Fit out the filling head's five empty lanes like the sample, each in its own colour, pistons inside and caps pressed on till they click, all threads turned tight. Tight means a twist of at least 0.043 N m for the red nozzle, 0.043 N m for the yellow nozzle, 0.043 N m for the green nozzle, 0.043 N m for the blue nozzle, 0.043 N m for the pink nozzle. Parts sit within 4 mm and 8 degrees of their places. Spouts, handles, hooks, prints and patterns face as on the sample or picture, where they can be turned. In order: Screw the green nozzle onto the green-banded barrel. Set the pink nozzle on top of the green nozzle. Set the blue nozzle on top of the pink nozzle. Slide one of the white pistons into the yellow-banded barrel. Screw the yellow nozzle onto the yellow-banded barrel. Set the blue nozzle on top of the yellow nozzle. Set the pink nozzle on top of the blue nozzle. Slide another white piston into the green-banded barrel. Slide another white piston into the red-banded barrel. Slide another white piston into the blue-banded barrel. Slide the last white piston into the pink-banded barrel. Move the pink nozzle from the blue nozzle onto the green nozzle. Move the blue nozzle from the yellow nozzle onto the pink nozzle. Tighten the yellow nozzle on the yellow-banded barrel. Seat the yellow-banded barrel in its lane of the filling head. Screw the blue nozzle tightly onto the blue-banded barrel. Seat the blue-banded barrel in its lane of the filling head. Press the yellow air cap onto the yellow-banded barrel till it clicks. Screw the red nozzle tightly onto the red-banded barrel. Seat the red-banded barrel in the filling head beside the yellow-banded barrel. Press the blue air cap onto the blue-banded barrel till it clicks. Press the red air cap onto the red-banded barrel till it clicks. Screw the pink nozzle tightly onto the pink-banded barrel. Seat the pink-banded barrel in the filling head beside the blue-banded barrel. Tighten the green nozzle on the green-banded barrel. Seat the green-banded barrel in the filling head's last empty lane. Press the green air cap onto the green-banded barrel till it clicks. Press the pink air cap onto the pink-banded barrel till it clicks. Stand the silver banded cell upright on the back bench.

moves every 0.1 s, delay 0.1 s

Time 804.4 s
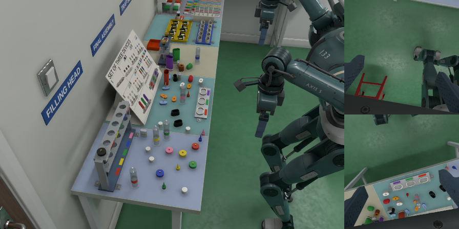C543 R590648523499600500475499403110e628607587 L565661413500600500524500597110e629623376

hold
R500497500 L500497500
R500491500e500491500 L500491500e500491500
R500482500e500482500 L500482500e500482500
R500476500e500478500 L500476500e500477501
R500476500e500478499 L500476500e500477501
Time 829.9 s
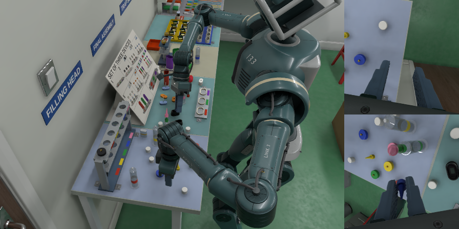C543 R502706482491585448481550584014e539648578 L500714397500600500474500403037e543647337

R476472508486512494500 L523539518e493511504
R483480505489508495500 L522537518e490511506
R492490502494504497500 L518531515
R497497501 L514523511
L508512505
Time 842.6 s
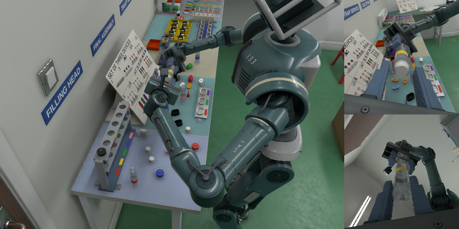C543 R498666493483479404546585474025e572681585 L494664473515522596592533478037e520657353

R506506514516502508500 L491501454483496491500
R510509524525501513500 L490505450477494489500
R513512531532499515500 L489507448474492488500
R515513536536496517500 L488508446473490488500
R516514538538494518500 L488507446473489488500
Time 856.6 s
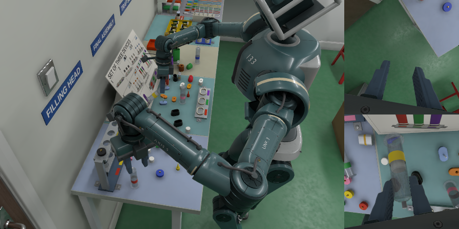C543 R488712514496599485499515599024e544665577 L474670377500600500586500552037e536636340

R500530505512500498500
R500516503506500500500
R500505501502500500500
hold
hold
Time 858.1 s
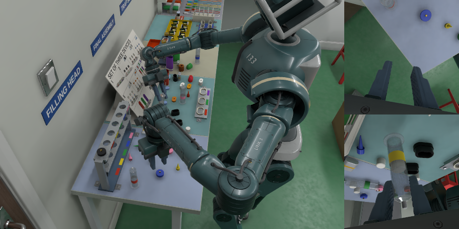C543 R489722514532578446581507558024e543676569 L488700402500600500586500551031e533641341

R500499500498506492500 L518535531
L517535531
L516536531
L517536531e478515520
L517535530
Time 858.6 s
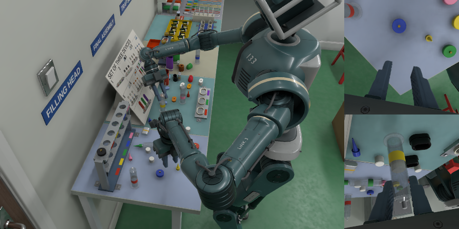C543 R489722514535572441586500551024e542677568 L498720419500600500586500551031e524649349

L516533529
L514529524
L510521518
L505511510
hold
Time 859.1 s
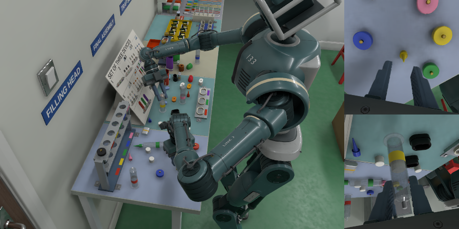C543 R489722514535573441586500551024e542677568 L506735432500600500586500551031e515659360

hold
hold
R500508500
R501515499500501500500
R501514499
R500510500
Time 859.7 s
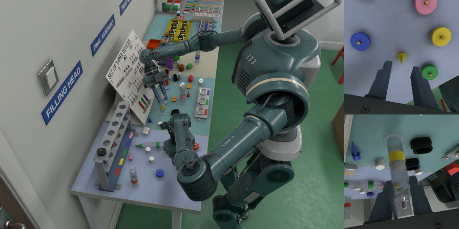C543 R489725514535572440586500550024e542678568 L506736433500600500586500551031e514659361

R500506500
R500504500500500501516
hold
R500503500501500500500
hold
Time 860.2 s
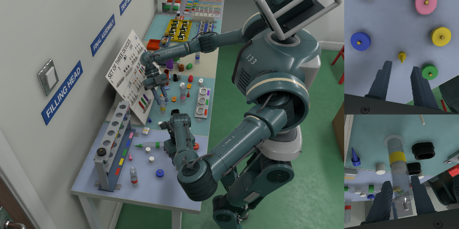C543 R489728514534572440586501550034e542679567 L506736432500600500586500551031e514659361

hold
hold
hold
hold
hold
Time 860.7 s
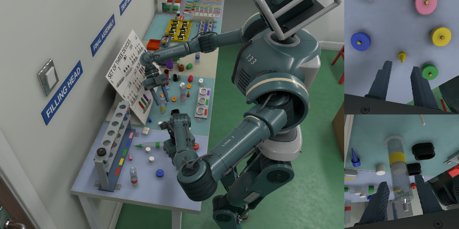C543 R489728514535573441586500550040e542679567 L506736432500600500586500551031e514659361

hold
hold
hold
hold
hold
L499510501
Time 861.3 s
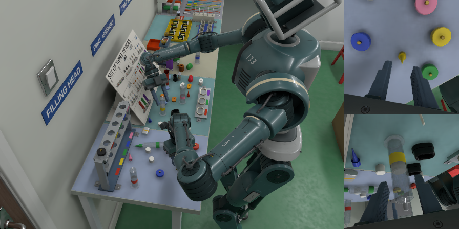C543 R489728514534573441586500550040e542679567 L506736432500600500586500551031e514659361

L499519502
L499521502500501501500
L499519501
L500516501
L500514501500500500479
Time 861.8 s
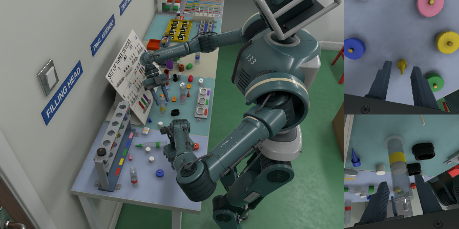C543 R489728514534573441586500550040e542679567 L505744433499600500587501550031e514663363

L500508500
hold
L500500500
hold
hold
hold
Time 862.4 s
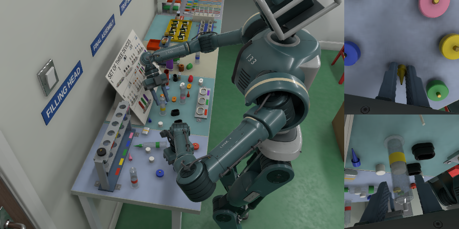C543 R489728514534573441586500550040e542679567 L506748433499600500587501550014e514665364

hold
R500488500 L499487498
R500475500 L497474495
R498468498502501501500 L493467486
R496469493505502502500 L488464477e511474478
R490479483515504506500 L485462472
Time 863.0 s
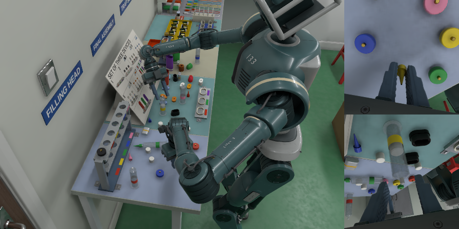C543 R489717513533575442587500549040e542676569 L503736429499600500587501550014e516660360

R483491473524507511500 L485463471
R480498469528510514500 L484463470
R481503472529511515479 L484463470
R484512479529511516500 L484463471
R487522487528512517500 L484463471
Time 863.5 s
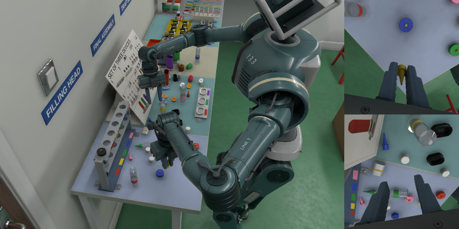C543 R480715500507598481594500534035e532668563 L494715413499600500587501550014e526648347

R490531495527512518500 L484463470
R493535501525511518500 L483463470
R495530503519508515500 L483463470
R497521503513505511500 L484463471
R499511502507503506500 L484463471
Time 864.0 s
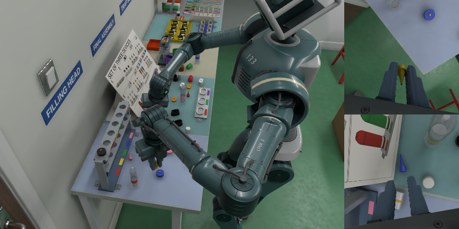C543 R475730498478594526597517519019e526670549 L484694396499600500587500550014e535641341

L484463471
L484463471
R500500500 L484464472
L487471477e498491502
L490479483
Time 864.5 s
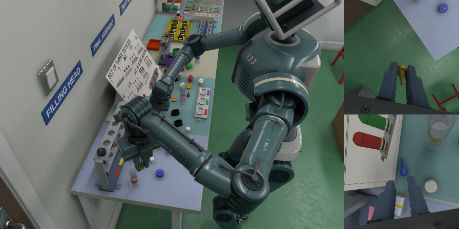C543 R475732498476592530596519518019e525671547 L475674381499600500587500550014e537638340

L495488490
hold
L499500500500500500500
hold
hold
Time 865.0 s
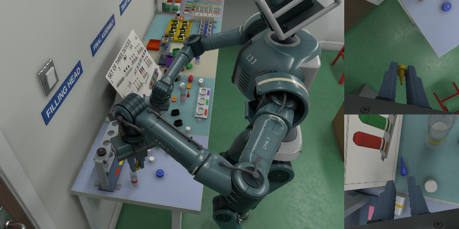C543 R475732498476592530596519518019e525671547 L473670377499600500587500550014e536635340

R498508504500501500500
R497515508
R497516508500501500500
R498513506
R498513503
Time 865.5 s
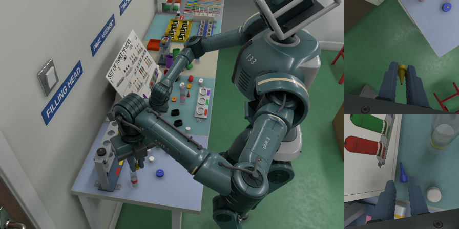C543 R474738501476592531597519517019e526673547 L473670377499600500587500550014e536635340

R498513503
R498512502
R498511502500500500490
R499507501
hold
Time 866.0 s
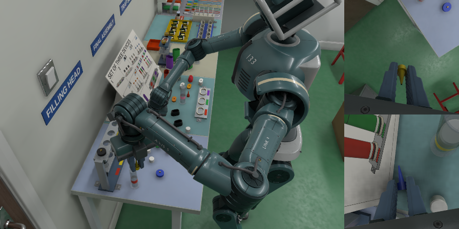C543 R473744503476592531597519517015e527675546 L473670377499600500587500550014e536635340

hold
L500500500
R500501501
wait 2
R502490498
R504481494500499499500
R508481485501495497500
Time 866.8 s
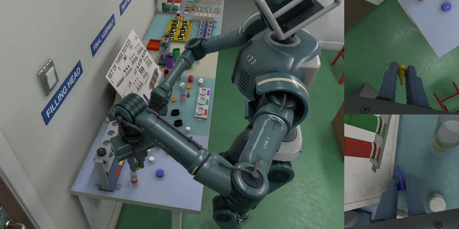C543 R473741502476592530597519517014e527675546 L473670377499600500587500550014e536636340

R514488475502489494500
R519496465504483492500
R521503461504481490500
R517505467503483491500
R513505476501487493500
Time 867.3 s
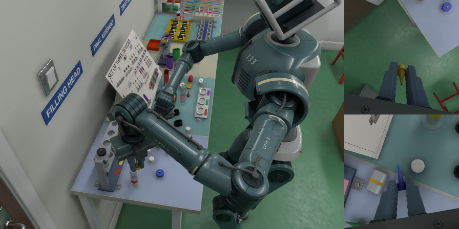C543 R482738486481594530590505542014e524673538 L473670377499600500587500550014e536635340

R508509487500493496500
R503514496500498499500
R500513500
R499509500
hold
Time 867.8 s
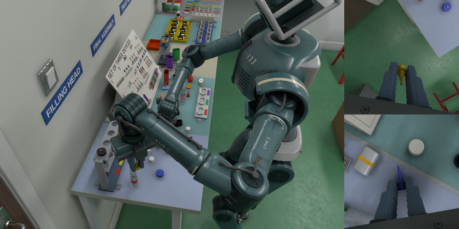C543 R485744481483594529586500551014e524676532 L473670377499600500587500550014e536635340

R500501500500500500516
hold
hold
hold
hold
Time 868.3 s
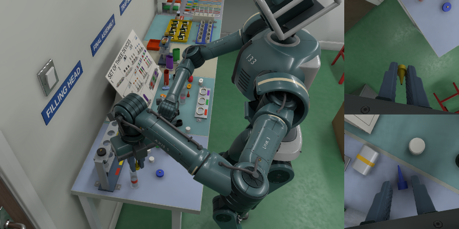C543 R485744481483594529586500551030e524676532 L473670377499600500587500550014e536636340

hold
hold
hold
hold
hold
R500489501
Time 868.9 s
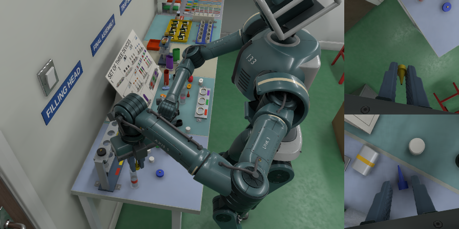C543 R485744481483594529586500551030e524676532 L473670377499600500587500550014e536635340

R499479501497500498500
R497479504489500493500e499489521
R496485508481500488500
R494487510474500484500
R494488511471500483500
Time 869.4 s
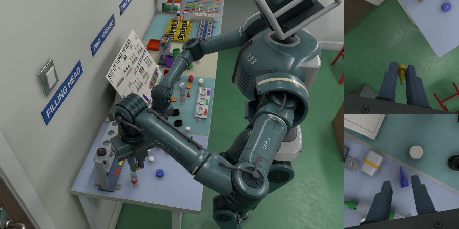C543 R483736483495600509586500551030e524673541 L473670377499600500587500550014e536635340

R493487511471501483500
R493486510472501484500
R495489508477500487500
R496492506484500490500
R498496503492500495500
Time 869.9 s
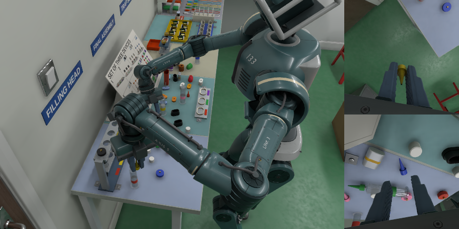C543 R480729489522589460587501550030e530675553 L473670377499600500587500550014e536635340

hold
hold
hold
hold
R506510493500498499500
R511520485500497499500
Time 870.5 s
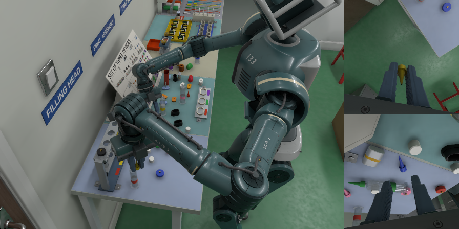C543 R480728489525587457586501550030e530676552 L473670377499600500587500550014e536635340

R511524483501497500500
R509522485
R507519489500499500500
R505517493
R503515495
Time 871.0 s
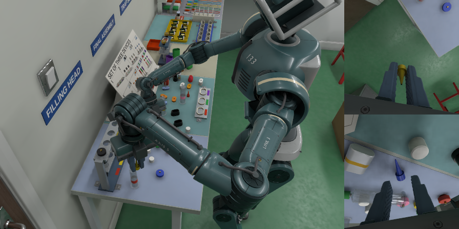C543 R485740481527587458584499554030e531681547 L473670377499600500587500550014e536635340

R503513495500500500480
R502509498
hold
hold
hold
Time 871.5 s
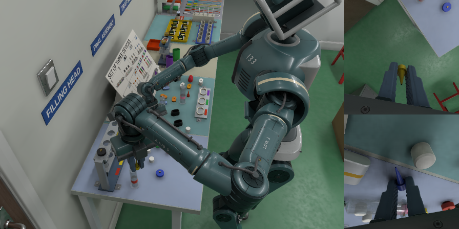C543 R486745480527587458584499554014e532683545 L473670377499600500587500550014e536635340

hold
R500500500500500500496
R500500500500500500505
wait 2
R497488503 L501504514
R495475507 L503509530
R496464507 L504512543
R498458504501500501500 L505514549
R499452504503500501500 L505514550
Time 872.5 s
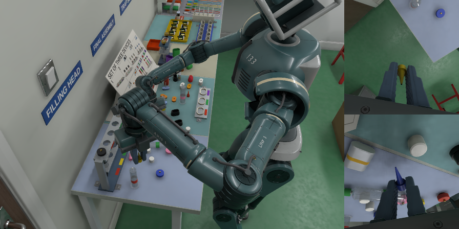C543 R484735482527587458584500554014e531679548 L475673389499600500587501550014e532636343

R500450505503500501500 L505515550
R502451515503500502500 L505515551500500500500e474498521
R506456526504499503500 L505514551
R509465537505499503500 L505513552
R510474545505500503500 L505515551
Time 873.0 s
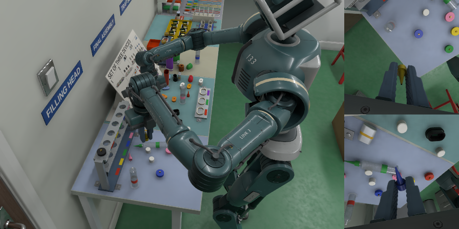C543 R485709489523590464584500554014e529668558 L478681417499600500587501550014e518636354

R511479549505500503500 L504515551
R512481550506500503500 L504515551e475503536
R512482549506500503500 L504514550e477503539
R511481550506500503500 L505514551e479503542
R511481551506500503500 L505515552
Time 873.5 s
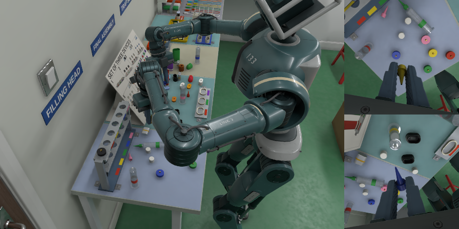C543 R492697515517595474585500553014e540659576 L481690445500600500587500550014e503638374

R511480550506499503500 L504514551
R512480549506499503500 L504514551
R512481549506500503500 L505514550
R512481550505500503500e530481519 L505515551
R511481550505500503500e530479517 L504514551
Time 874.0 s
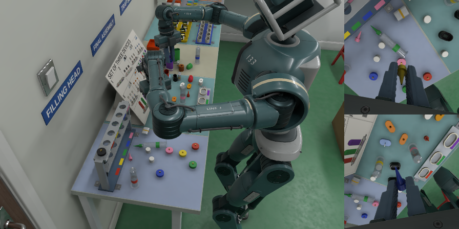C543 R499686543510598484584500554014e555652589 L484698474500600500587500550014e495642400

R511481550506500504500 L505514551
R512481550506500504500 L505515551
R511480550506500503500 L504514551
R511481549506500503500 L504514550e513504552
R509484540505500503500e519494505 L503512542
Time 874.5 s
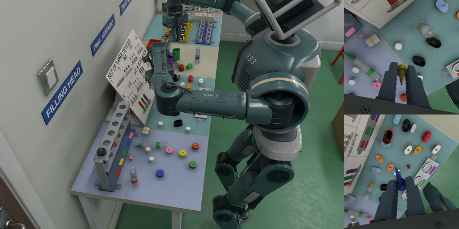C543 R506675571504600495584500554014e571644596 L487706502500600499587500550014e498646428

R507488530504500502500e515492504 L502508531
R504493516502500501500e509494502 L501504516
Re502500500
hold
hold
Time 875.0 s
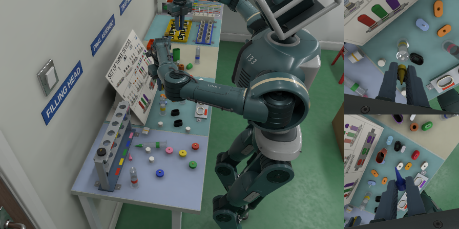C543 R509670584500600500584500554014e578641598 L489710516500600500587500550014e503647443

L501508500
L502516501
L501516501
L500512500
L500511500
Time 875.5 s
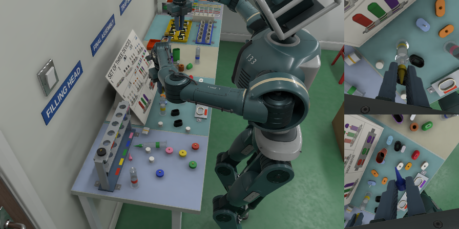C543 R509670584500600500584499554014e578642598 L489715516500600500587500550014e504650443

L500511500
L500510500
L500510500
L500506500
hold
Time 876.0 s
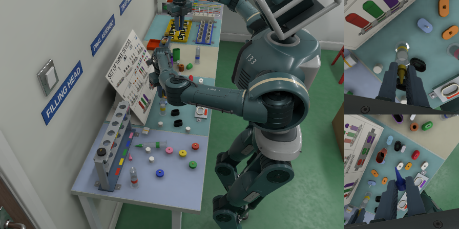C543 R509670584500600500584500554014e578642598 L489721516500600500587500550014e505653444

hold
L500502500500511500500
L500502500500524500500
L500503500500537500500
L500503500500546499500
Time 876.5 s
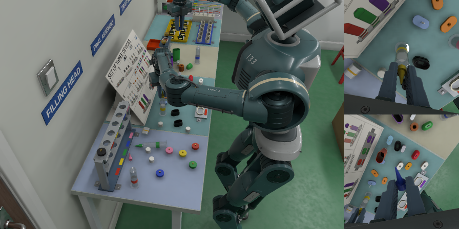C543 R509670584500600500584500554014e578642598 L489721516499600500596501527014e505653444

L500503500499550499500
L500503500499551500500e500497501
L500503499499551500500
L500503499500549500500
R499500500 L500503500500541500500
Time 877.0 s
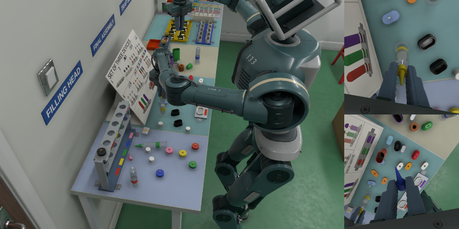C543 R509670584500600500584500554014e578642598 L489721516500600500579500439014e504653444

L500503500499531500516
L500503500499518500500
hold
hold
hold
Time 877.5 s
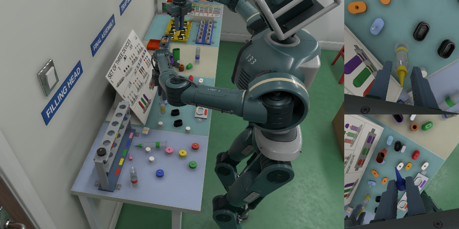C543 R509670584500600500584500554014e578642598 L489722516500600500550500414030e505653444

hold
R499504494498493500500 L500487500e498491498
R498507487495484499500 L499475498e495482496
R498511479491475499500 L497474490502496500500e490484486
R497515472487467500500 L493479480503492501500
R495517466485461502500 L487489469505487503500
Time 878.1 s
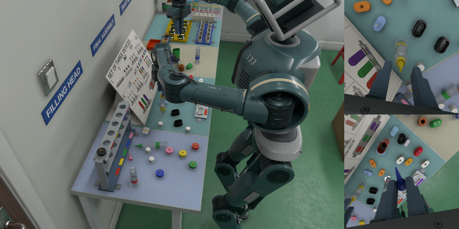C543 R508673579502600493570504571014e576643597 L488714515499600501553501415030e502648440

R495518464483457505500 L483499459507482504500
R495519463482456507500 L483504455508481503500
R496519462481456510500 L483504454508481502500
R496518463480458513500e493510497 L482504455508481502500e499502445
R496518463479459515500 L482504455508481501500e503501446
